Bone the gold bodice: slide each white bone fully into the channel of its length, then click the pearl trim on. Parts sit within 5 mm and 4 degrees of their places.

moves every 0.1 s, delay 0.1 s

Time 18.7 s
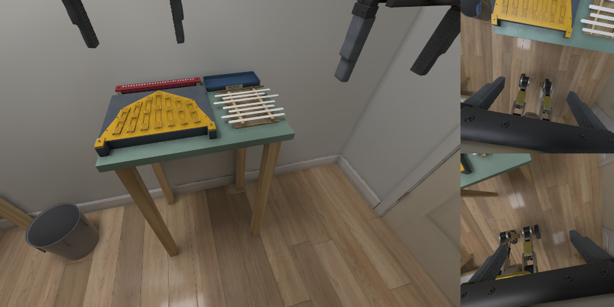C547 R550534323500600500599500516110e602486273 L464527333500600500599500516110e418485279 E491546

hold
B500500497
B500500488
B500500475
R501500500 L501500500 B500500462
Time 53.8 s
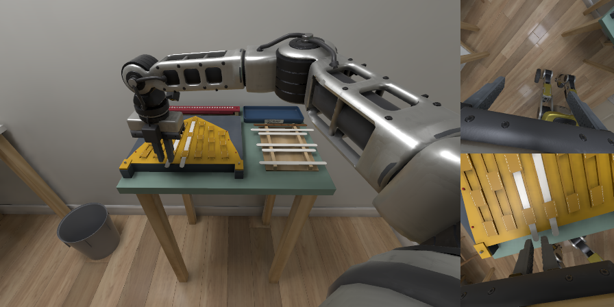C542 R456591351500600499600500491015e526530336 L401529260500600500586500552110e383499195 E469541

R524498519500517500500
R526500521500519500500
R527500522500520500500
R527500522500520500500e520495501
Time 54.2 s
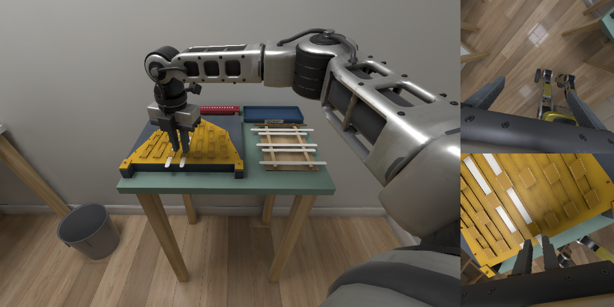C542 R466590358499600499595500467018e535529337 L401529260500600500586500552110e383499195 E469541

R527500521500519500500e518496501
R527500521500519499500
R527500522500519499500
R527500522500520500500
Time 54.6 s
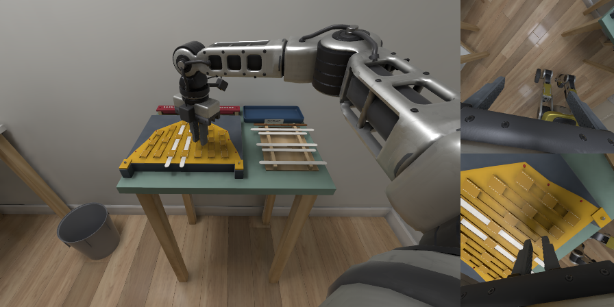C542 R477590368499600499581500442018e543528337 L401528260500600500586500552110e383499195 E469541

R527500521501520500500
R527500521501519500500
R527500522500519500500
R527500522500519500500
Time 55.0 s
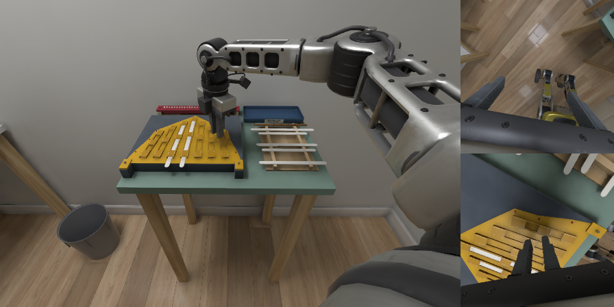C542 R489590377499600500561501421018e549528337 L401528260500600500586500552110e383499195 E469541

R527500521500519499500
R527500521500519499500
R527501522500520500500
R527501522500520500500
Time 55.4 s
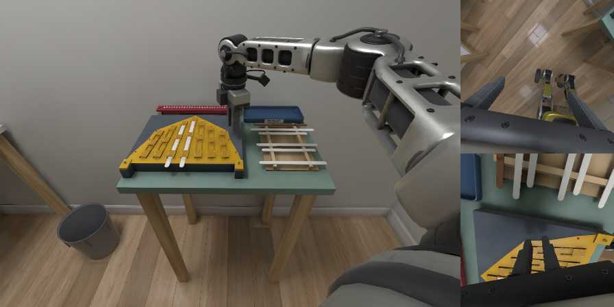C542 R501590386499600500536500407018e553529337 L401528260500600500586500552110e383499195 E469541

R526503520500518499500
R524507519501517499500
R519511516501514500500
R513513511500509500500
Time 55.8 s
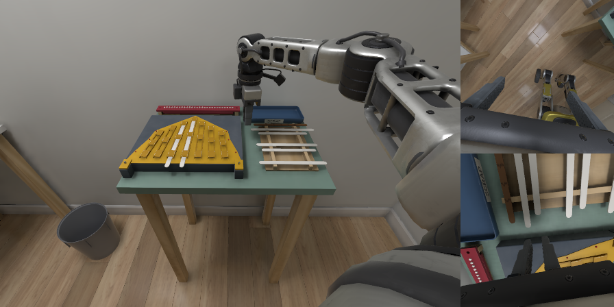C542 R512591395500600500508500400018e554530337 L401528260500600500586500552110e383499195 E469541

R507512505500505500500
R502509502
hold
R500502500
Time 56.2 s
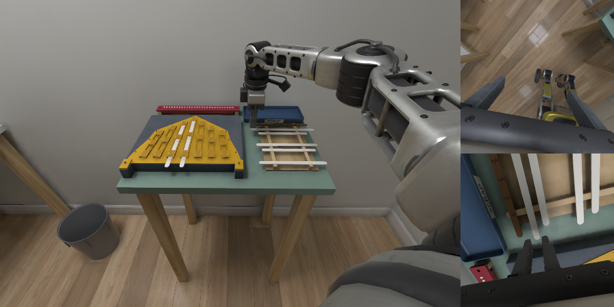C542 R516596398499600500499500400018e554533337 L401528260500600500586500552110e383499195 E469541

hold
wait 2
R500501500
R500503500
R500506500500500499500
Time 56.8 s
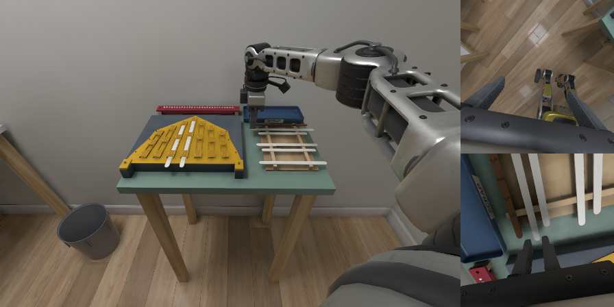C542 R516597398500600500499500400018e554533337 L401528260500600500586500552110e383499195 E469541

R500508500
R500509500
R500509500
R500507500
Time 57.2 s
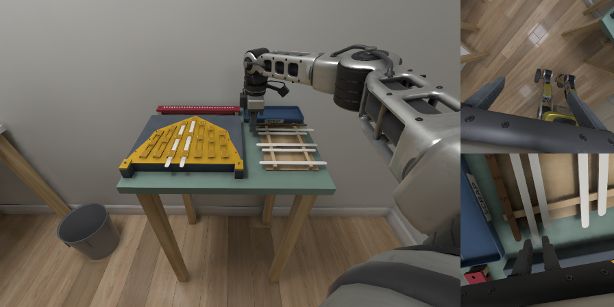C542 R516600398500600500499500400018e553535337 L401528260500600500586500552110e383499195 E469541

R500504500
hold
hold
R500500500500500500482
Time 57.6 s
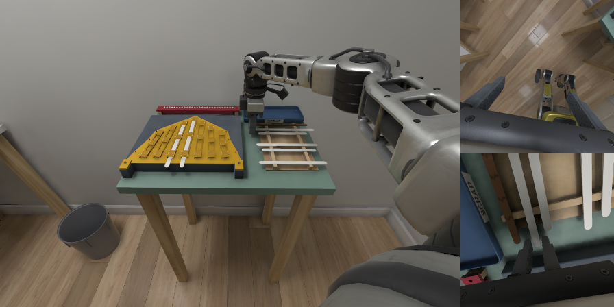C542 R516602398500600500499500400018e553536337 L401528260500600500586500552110e383499195 E469541

hold
hold
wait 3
R500497500
R500492500
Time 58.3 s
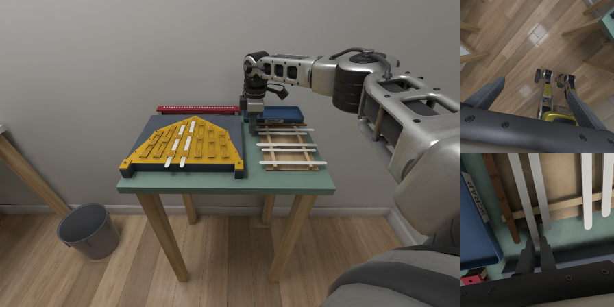C542 R516602398500600500499500400011e553536337 L401528260500600500586500552110e383499195 E469541

R500486500
R500481500
R500478500
R500478500
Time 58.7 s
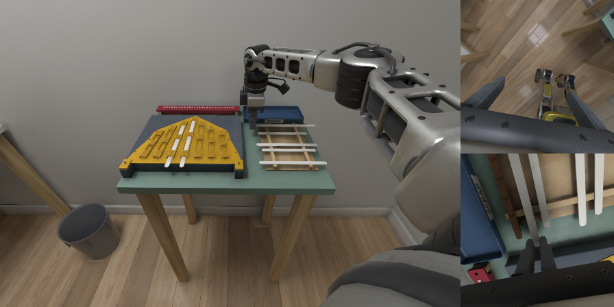C542 R516596398500600500499500400011e554533337 L401528260500600500586500552110e383499195 E469541

R500484500
R500490500
R500496500
hold
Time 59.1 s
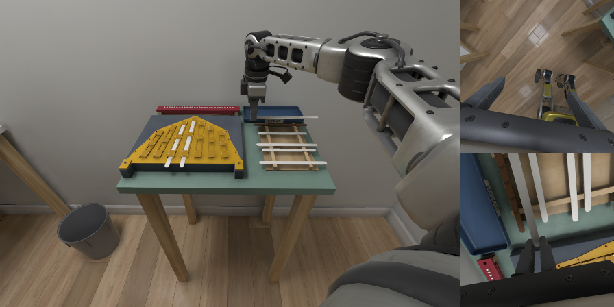C542 R516589398500600500499500400011e554530337 L401528260500600500586500552110e383499195 E469541

hold
R498500495500498500500
R495500489500494500500
R492499479500490500500e515493497
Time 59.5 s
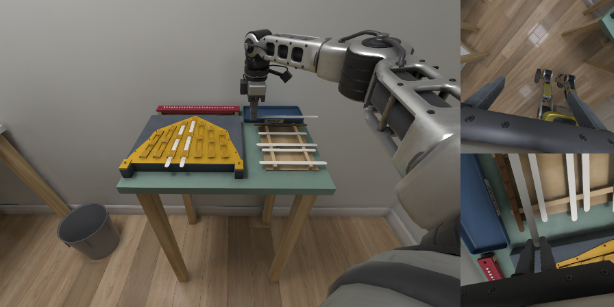C542 R515589397500600500500500400011e555530337 L401528260500600500586500552110e383499195 E469541

R488500470500486500500
R485500463499483501500
R484500460499481501500
R484500459499480500500
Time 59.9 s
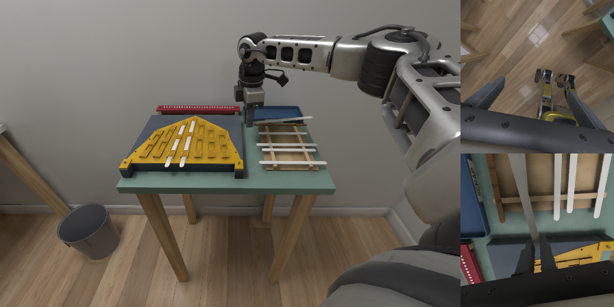C542 R510589385500600501520500402011e562528335 L401528260500600500586500552110e383499195 E469541

R483499459499480500500
R483499460499480500500
R483500460500480500500
R484501459500481500500
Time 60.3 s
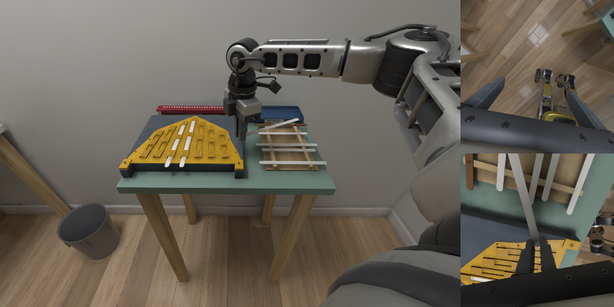C542 R503589368500600500548500412011e567527334 L401528260500600500586500552110e383499195 E469541

R484500459499481500500
R484500459499480500500
R483500459499480500500e493496502
R483500459499481500500e489496503
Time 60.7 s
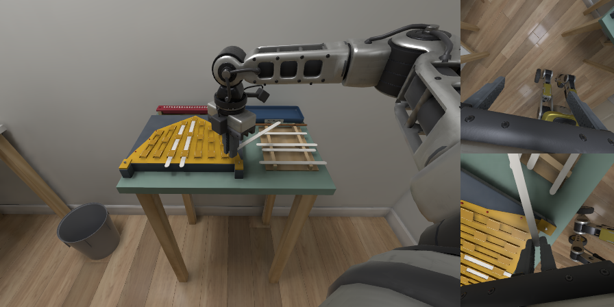C542 R496589350500600500571500430011e566527334 L401528260500600500586500552110e383499195 E469541

R483500460499481500500e488495503
R483500460500480501500e485496503
R483500459500480500500e481497504
R484501459499481500500e479500505
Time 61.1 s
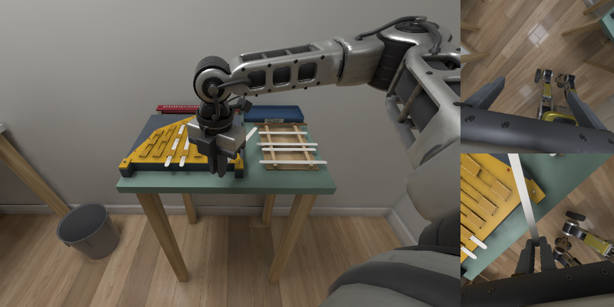C542 R489588333500600500588500453011e561524335 L401528260500600500586500552110e383499195 E469541

R484503460499481500500e477501505
R483506460500480500500e471502504
R483510460500480500500e468504503
R485512464499483500500e471504502
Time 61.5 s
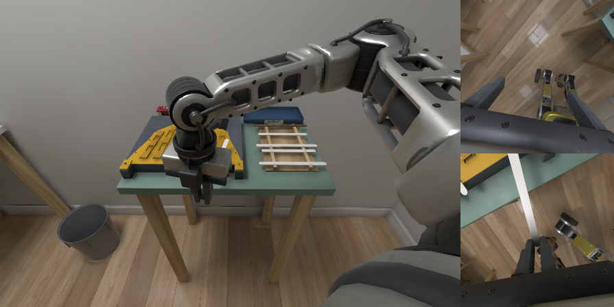C542 R482591316500600500598500481011e550526337 L401529260500600500586500552110e382500195 E469541

R488512470499486501500
R493510480500491500500
R496506489500495500500
R498502496
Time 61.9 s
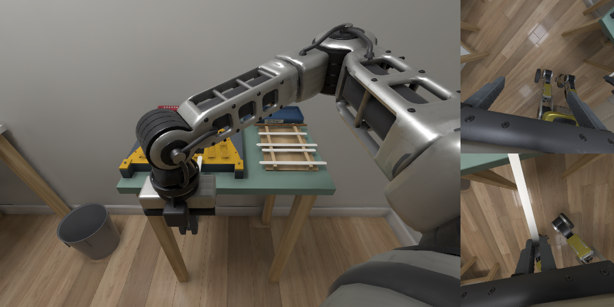C542 R477595303500600499600500502011e539527337 L401529260500600500586500552110e383499195 E469541

hold
R500500500
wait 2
R500501501
R500503502
R500504502
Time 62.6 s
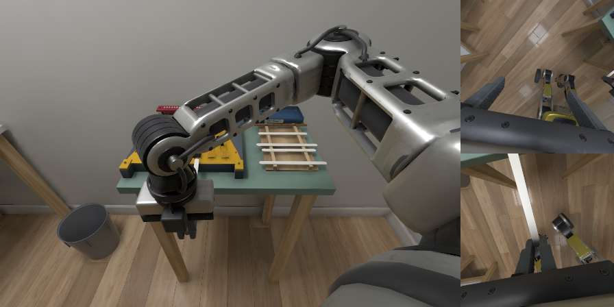C542 R476596302500600499600500503011e538528337 L401529260500600500586500552110e383499195 E469541

R500505503
R500504504
R500502506
R499501512499500500500
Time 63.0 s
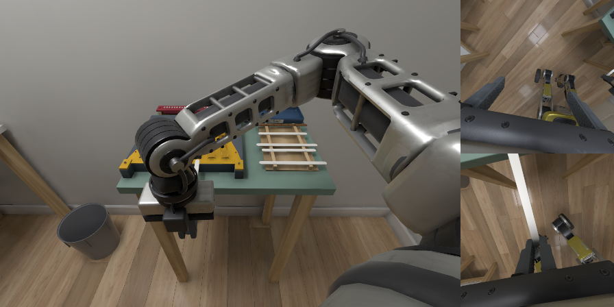C542 R476598303500600499600500503011e538529337 L401529260500600500586500552110e383499195 E469541

R499500520
R499500530
R499500539
R498500546
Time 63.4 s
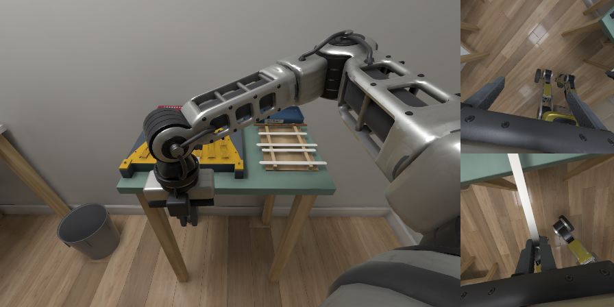C542 R476598311500600498600500503011e542529338 L401529260500600500586500552110e383499195 E469541

R498500549
R498500549
R498500548
R498500544e499500500
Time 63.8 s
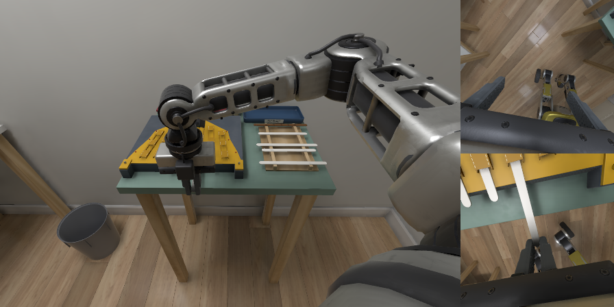C542 R475598332500600498600500503011e546530338 L401529260500600500586500552110e383499195 E469541

R499500538e497498500
R499500526
R499500515
R499500507
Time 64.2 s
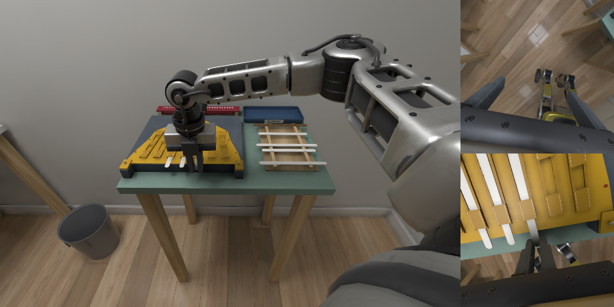C542 R475598347500600498600500503011e545531338 L401529260500600500586500552110e383499195 E469541

R500500504
hold
hold
hold
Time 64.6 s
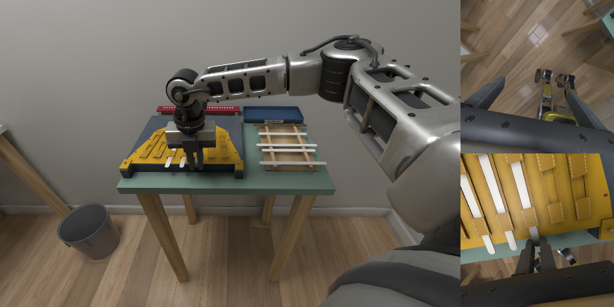C542 R475598350500600498600500504011e544531338 L401529260500600500586500552110e383499195 E469541

R500500501500500500510
R500500501500500500504
hold
R500500500
R500499500
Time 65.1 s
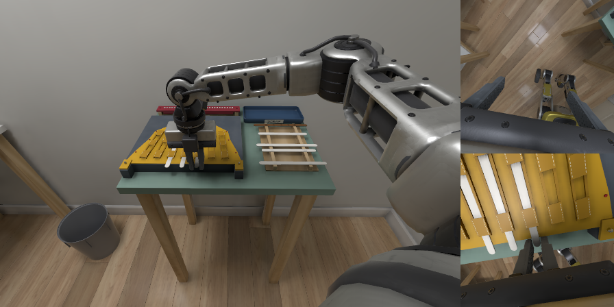C542 R475598350500600498600500504015e544531338 L401529260500600500586500552110e383499195 E469541

R500496500
R500492500
R500487500
R501485500500502500500
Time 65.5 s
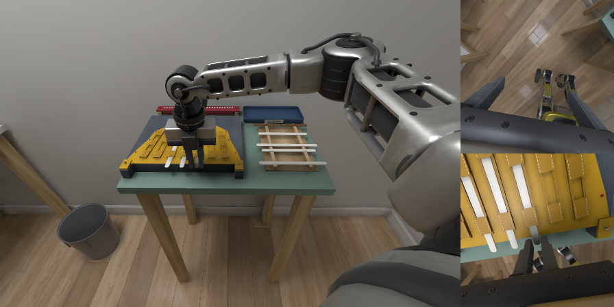C542 R475596350500600498600500504015e545530338 L401529260500600500586500552110e383499195 E469541

R504485501500505500500
R509489501500509500503
R513494502500513500500
R515497502500516500500
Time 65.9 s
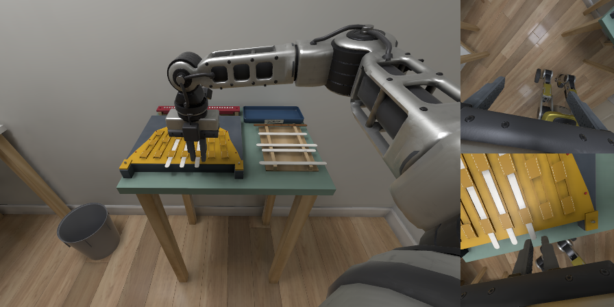C542 R477590350500600498600500494018e547528337 L401529260500600500586500552110e383499195 E469541

R517499503500518500500
R518500503501519500500
R518501503501519500500
R518501503500519500500
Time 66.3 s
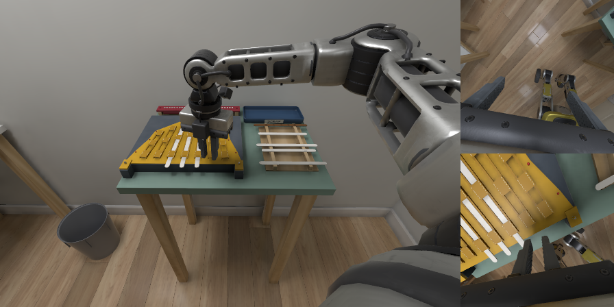C542 R485590351499600499595501467018e554527337 L401529260500600500586500552110e383499195 E469541

R518500503500519500500
R518500503500519499500
R518500503500519499500
R518500503500519500500e516497495
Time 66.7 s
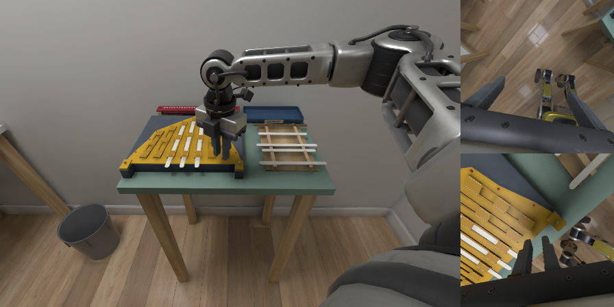C542 R492590352500600500582500442018e561527335 L401529260500600500586500552110e383499195 E469541

R518500503500519500500
R518499503500519500500
R518499503500519500500
R518500503500519500500
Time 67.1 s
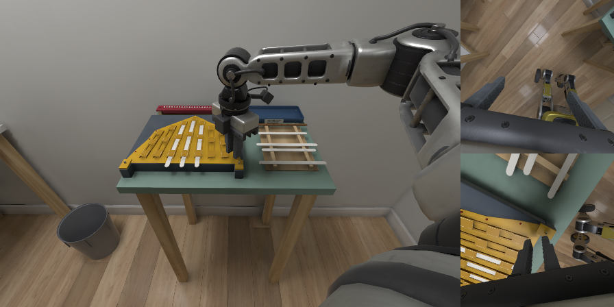C542 R500590354499600500562500421018e568526333 L401528260500600500586500552110e383499195 E469541

R518501503500519499500
R518500503500518499500
R518500503500518500500
R518501503500519500500
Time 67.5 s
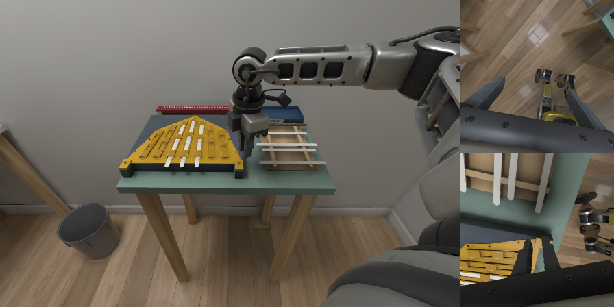C542 R508590355500600500538500407018e575527330 L401528260500600500586500552110e383499195 E469541

R518501503500519500500
R517504503500518499500
R516508502500517499500
R513511502500513500500
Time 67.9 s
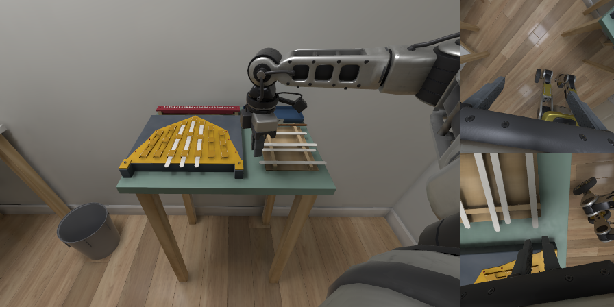C542 R515591356500600500511500401018e580528327 L401528260500600500586500552110e383499195 E469541

R509513502500508500500
R504512501500504500500
R502509500500502500500
R500504500
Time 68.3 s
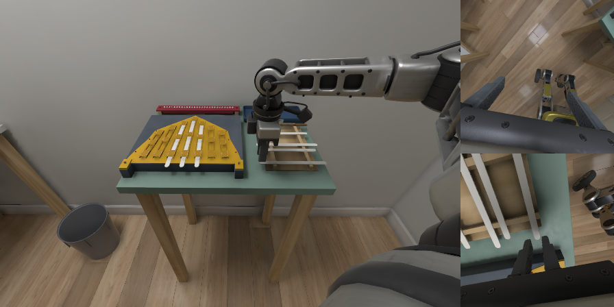C542 R519596357500600500499500400018e583530326 L401528260500600500586500552110e383499195 E469541

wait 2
R500500500
hold
R500501500
R500502500
R500504500
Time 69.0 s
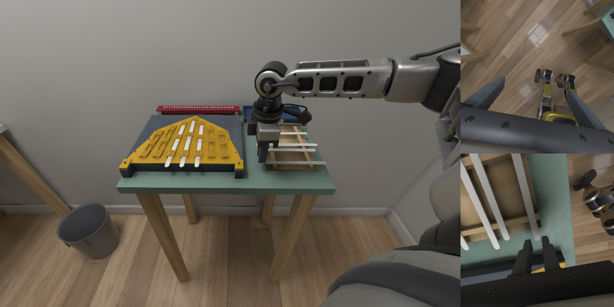C542 R519597357500600500499500400018e583531326 L401528260500600500586500552110e383499195 E469541

R500507500e498498501
R500509500
R499509500
R500508499
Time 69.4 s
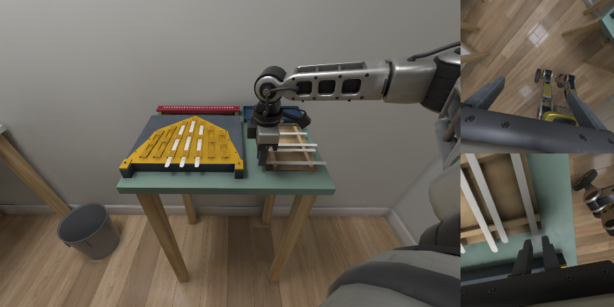C542 R519599357500600500499500400018e583531326 L401529260500600500586500552110e383499195 E469541

R500505500
R500503500
hold
hold
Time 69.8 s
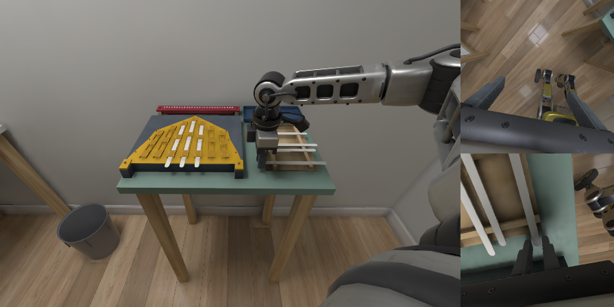C542 R518602357500600500499500400018e582531327 L401529260500600500586500552110e383499195 E469541

R500500500500500500482
hold
hold
hold
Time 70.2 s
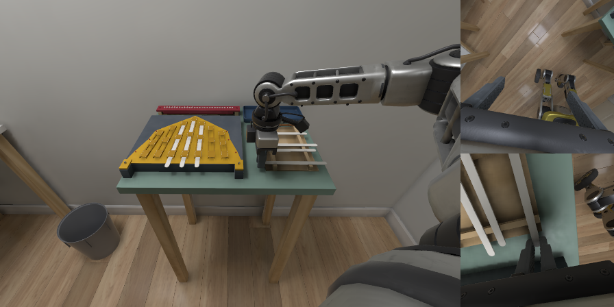C542 R518602357500600500499500400011e582531327 L401529260500600500586500552110e383499195 E469541

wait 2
R500496500
R500492500
R500486500
R500481500
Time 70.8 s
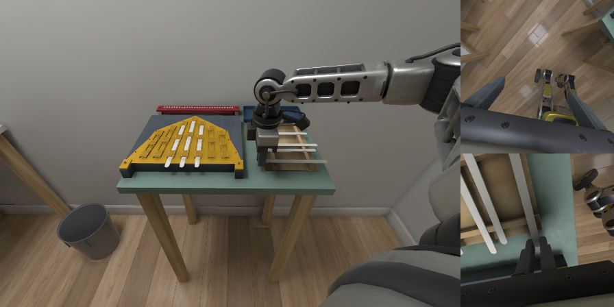C542 R518600357500600500499500400011e582531326 L401529260500600500586500552110e383499195 E469541

R500478500
R500478500
R500484500
R500490500
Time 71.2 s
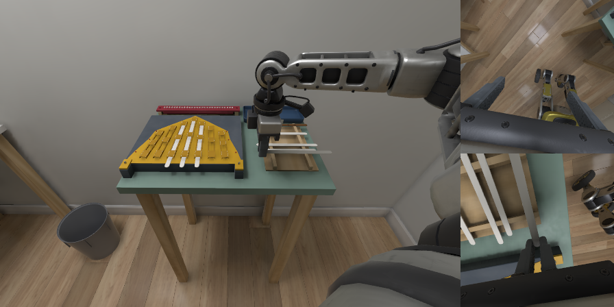C542 R518591357500600500499500400011e583529326 L401529260500600500586500552110e383499195 E469541

R500495500
hold
hold
hold
R496501498500498500500
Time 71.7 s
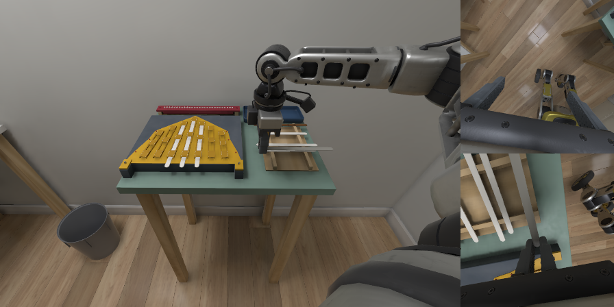C542 R518589357500600500499500400011e583528326 L401529260500600500586500552110e383499195 E469541

R490501494500495500500
R481500488500489499500
R473500483500485500500
R467500480500482500500e478493511
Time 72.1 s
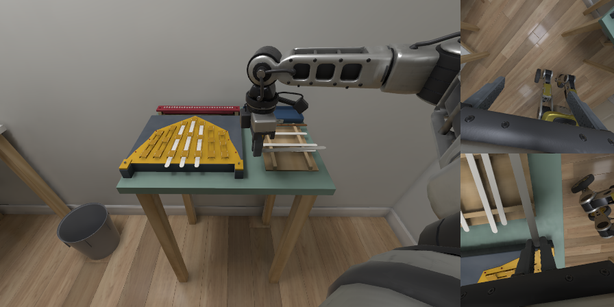C542 R513589353501600500511500401011e581528327 L401529260500600500586500552110e383499195 E469541

R465500478499481500500
R464499478499481500500
R464500478500480501500
R464500478500480501500
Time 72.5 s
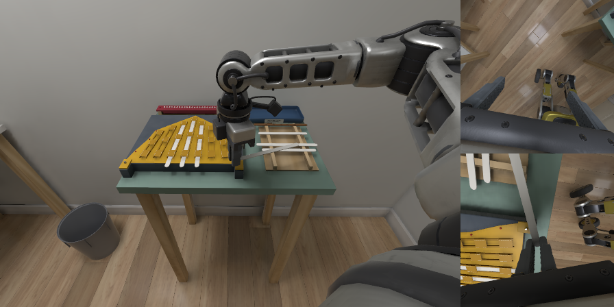C542 R498589344501600500538500407011e570526332 L401528260500600500586500552110e383499195 E469541

R464500478500480500500
R464500478500481500500
R464500478500481500500
R464500477500480501500e463495503
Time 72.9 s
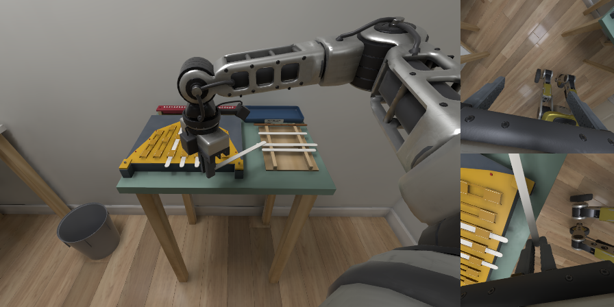C542 R482589334501600500563500422011e555525336 L401528260500600500586500552110e383499195 E469541

R464500477500480501500e462495501
R465500478500480500500e464499500
R465500478499480500500
R464501478500481500500
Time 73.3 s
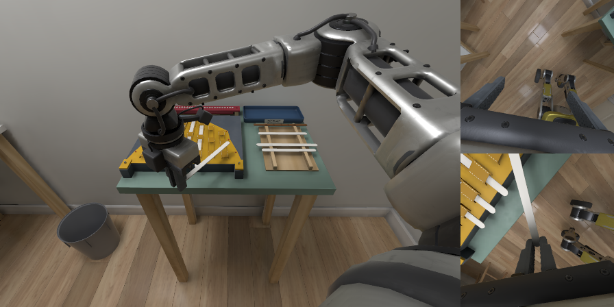C542 R467589325500600500583500445011e539524337 L401529260500600500586500552110e383499195 E469541

R464503478500481501500
R464506478500480501500
R465510479500480500500
R468512480500483500500
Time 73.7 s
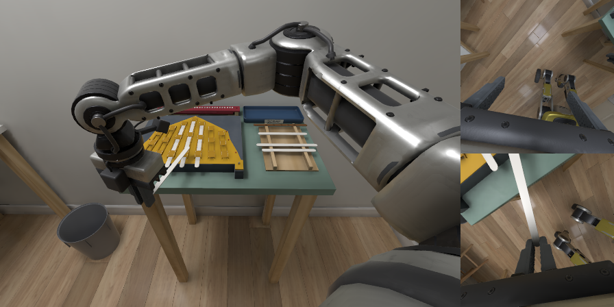C542 R451591315500600500596500471011e522526334 L401529260500600500586500552110e383499195 E469541

R473513483500486501500
R483510489500490501500
R491506495500495500500
R496503498500498500500
